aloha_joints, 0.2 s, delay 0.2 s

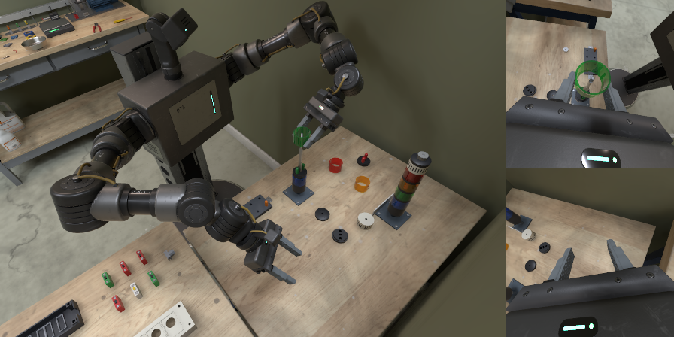R joints 116 39 -115 92 -41 -5 -57, 722 -243 188, 68 28 -68, 38 -93 0, 62. L joints 124 28 -117 87 -28 60 -106, 536 72 268, -26 -68 -68, -93 36 0, 49. Torso joints 555. Base. Camera 880 -498 862, -48 48 -73, 76 64 -8
[2.157, 0.491, -2.034, 1.523, -0.494, 1.054, -1.848, 0.44, 2.029, 0.684, -2.004, 1.608, -0.718, -0.088, -0.989, 0.56, 0.555, 0.000, 0.000, 0.000]

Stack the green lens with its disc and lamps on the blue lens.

[2.075, 0.503, -2.099, 1.593, -0.416, 0.935, -1.877, 0.39, 2.030, 0.683, -2.003, 1.607, -0.719, -0.086, -0.989, 0.56, 0.554, 0.000, 0.000, 0.001]
